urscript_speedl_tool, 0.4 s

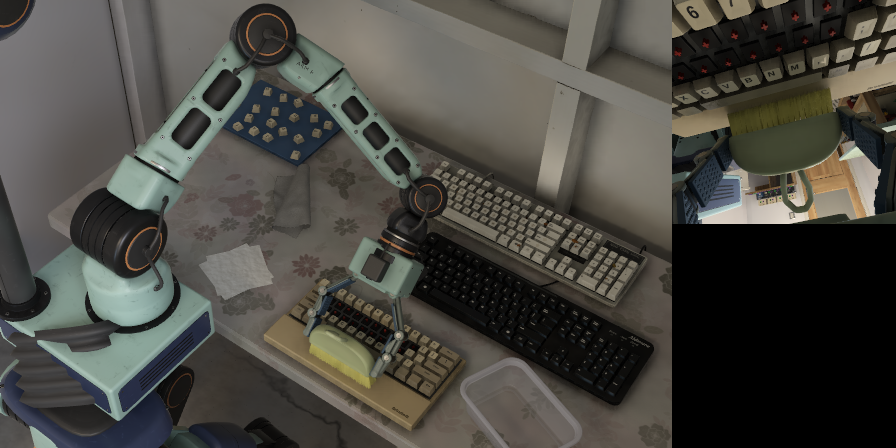R 15 1275 977, -45 68 -58, 80 1 -60, 120. Base. Camera 1332, 0 71 70, 100 0 0

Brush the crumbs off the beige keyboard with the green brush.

speedl(in_tool([-0.037, 0.000, 0.035, 0.00, 0.01, 0.00]), a=5)
rq_move(56)
set_base([0.000, 0.000, 0.000])
